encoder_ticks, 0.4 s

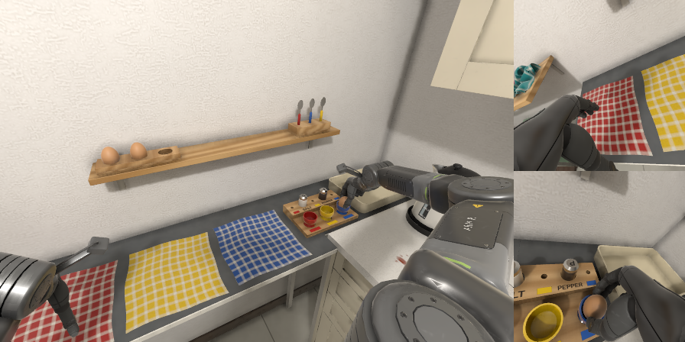R joints 92 102 -114 63 92 -32 32, 263 -821 67, 18 9 -98, 46 -89 0, 35, tips 14 21 125, 23 70 126, 6 71 126, -10 42 58, -21 41 53. L joints 52 3 -48 95 14 -102 50, 512 -16 136, 0 0 -100, -100 0 0, 96, tips 15 12 123, 21 -106 124, 4 -106 125, -13 -107 122, -28 -104 102. Torso joints 387. Base. Head -49 30. Camera 50 -73 602, 57 -65 -50, -75 -66 0
3096,3204,749,2762,3089,1686,2408,35,14,21,125,23,70,126,6,71,126,-10,42,58,-21,41,53,2644,2087,1499,3128,2208,882,2617,96,15,12,123,21,-106,124,4,-106,125,-13,-107,122,-28,-104,102,387,0,0,2048,1493,2387

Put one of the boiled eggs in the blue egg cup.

3095,3207,756,2766,3084,1679,2410,20,15,26,124,23,67,125,6,68,125,-10,42,58,-21,41,53,2644,2087,1499,3128,2208,882,2617,96,15,12,123,21,-106,124,4,-106,125,-13,-107,122,-28,-104,102,387,0,0,2048,1494,2387
